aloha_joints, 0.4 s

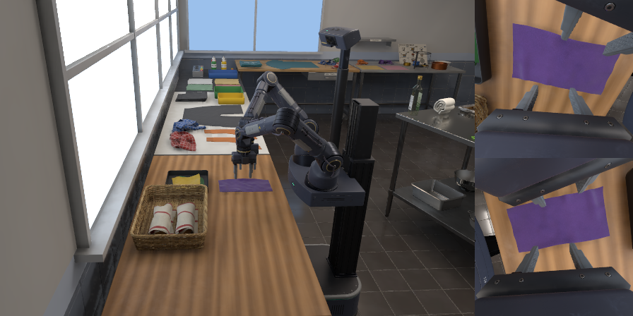R joints 2 40 35 109 -39 47 -27, 406 -12 78, -1 24 -97, 99 -12 -4, 62. L joints 11 44 44 104 -55 67 -23, 439 90 78, 0 4 -100, -99 -12 -1, 62. Torso joints 490. Base. Camera 616 1813 905, -8 -92 -39, -100 8 2
[0.188, 0.776, 0.760, 1.806, -0.959, 1.174, -0.393, 0.57, 0.043, 0.704, 0.606, 1.901, -0.679, 0.815, -0.475, 0.56, 0.490, 0.000, 0.000, 0.000]

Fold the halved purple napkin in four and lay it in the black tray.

[0.242, 0.761, 0.793, 1.871, -0.960, 1.131, -0.507, 0.57, 0.014, 0.769, 0.601, 1.825, -0.726, 0.855, -0.562, 0.59, 0.490, 0.000, 0.000, 0.000]
